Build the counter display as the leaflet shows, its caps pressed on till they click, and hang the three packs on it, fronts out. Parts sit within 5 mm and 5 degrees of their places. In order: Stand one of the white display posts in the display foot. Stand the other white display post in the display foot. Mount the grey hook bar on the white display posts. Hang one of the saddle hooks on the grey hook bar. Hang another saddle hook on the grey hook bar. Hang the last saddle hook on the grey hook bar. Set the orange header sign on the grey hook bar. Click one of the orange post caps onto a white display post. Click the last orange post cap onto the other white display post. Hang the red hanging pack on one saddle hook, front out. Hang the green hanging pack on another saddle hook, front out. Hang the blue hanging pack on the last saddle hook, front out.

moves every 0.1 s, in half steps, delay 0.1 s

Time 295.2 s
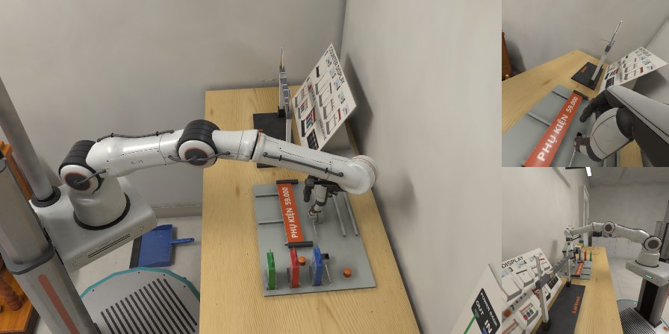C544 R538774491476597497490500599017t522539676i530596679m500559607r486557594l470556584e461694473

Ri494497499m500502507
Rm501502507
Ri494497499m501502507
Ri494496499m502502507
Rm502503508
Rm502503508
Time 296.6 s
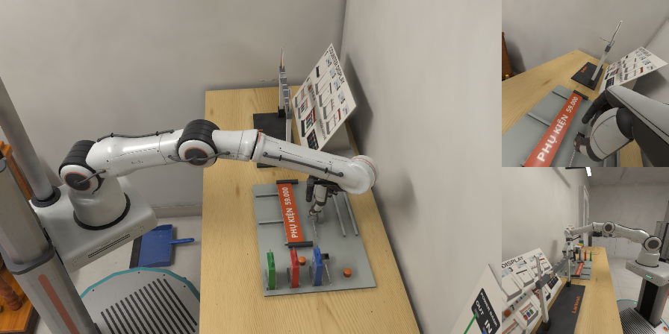C544 R538774491476597497490500599016t522539676i522594678m508558629r486557594l470556584e461693474

Rm500500504
Rm500500504
Rt499499500i499500500m500500496
Rm501506474
Rt500499500
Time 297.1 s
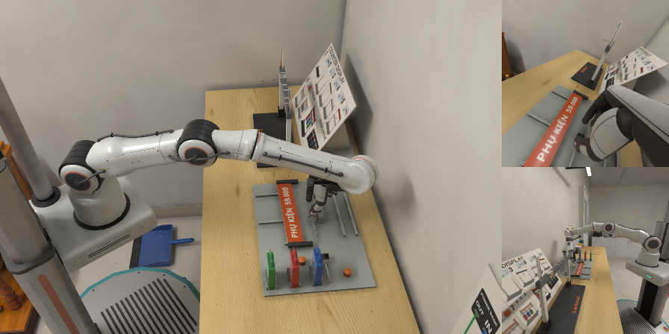C544 R538774491476597497490500599016t521539677i522594678m508558629r486557594l470556584e461693474

Rm500504485
Ri500501500m499499497
Rm499499498
hold
Ri500501500
R497512501500502500500
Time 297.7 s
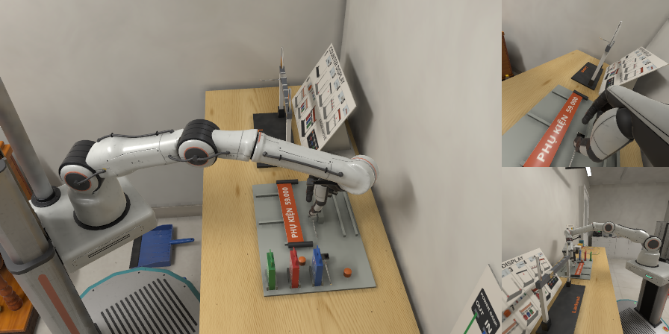C544 R538774491476597497490500599019t521538677i522594678m508563606r486557594l470556584e461693474

R498532499500504500500i501501500m499499499
R498544496500504500500
R498540499500504500500
R498530499m499500500
